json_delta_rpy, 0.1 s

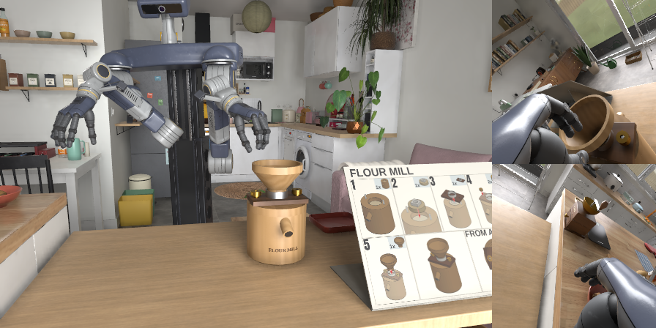R 442 -154 295, 4 0 -100, 100 1 4, 96, tips 15 -12 123, 21 106 124, 4 106 125, -13 107 122, -28 104 102. L 395 353 291, 15 25 -96, -49 -82 -29, 26, tips 15 -26 124, 24 -67 125, 6 -67 125, -10 -40 66, -21 -39 60. Base. Camera 1319 508 401, -97 -19 -17, -19 98 0

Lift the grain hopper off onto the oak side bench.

{"left": {"position": {"x": -0.1, "y": 0.0, "z": -0.4}, "rotation": {"roll": -0.1, "pitch": 0.0, "yaw": 0.1}}}
